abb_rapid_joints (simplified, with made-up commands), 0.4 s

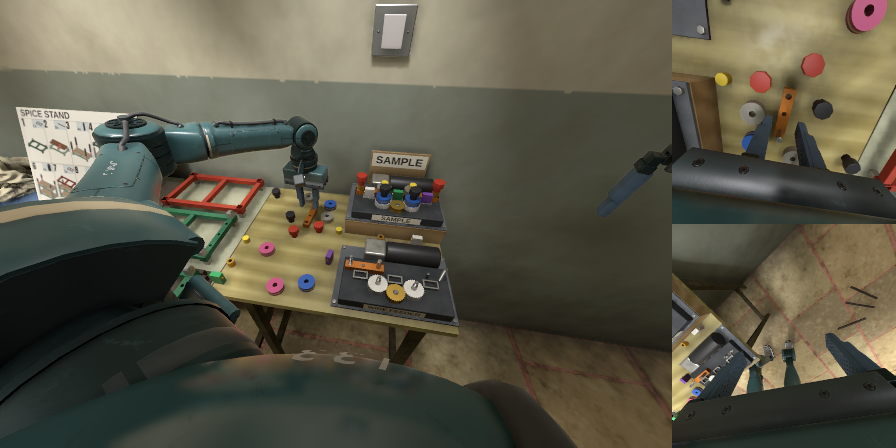R joints 106 31 -88 71 -80 104 -139, 546 -194 263, 0 0 -100, 0 -100 0, 110. L joints 87 67 -95 88 89 -82 -139, 475 415 63, 0 0 -100, -34 94 0, 32. Torso joints 348. Base. Camera 96 48 479, 59 42 -69, 58 -81 0
T_ROB_R: MoveAbsJ [105.6,31.1,-88.2,71.2,-80.3,103.6,-138.5], v10, fine, tool0;
T_ROB_R: g_MoveTo 110.0;
T_ROB_L: MoveAbsJ [87.0,66.7,-95.3,88.1,89.0,-81.8,-138.7], v10, fine, tool0;
T_ROB_L: g_MoveTo 32.4;
Set_torso [347.6];
Set_base [0.0,0.0,0.0];

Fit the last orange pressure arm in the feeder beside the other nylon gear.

T_ROB_L: MoveAbsJ [86.8,66.7,-95.4,88.2,88.9,-81.5,-138.5], v10, fine, tool0;
